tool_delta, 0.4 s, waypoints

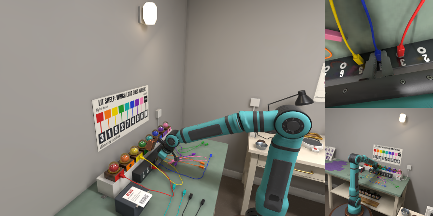R -23 644 924, -43 88 21, -44 0 -90, 12. Camera 681, 0 29 96, 100 -1 0

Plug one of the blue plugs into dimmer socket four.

R500501501500499500515
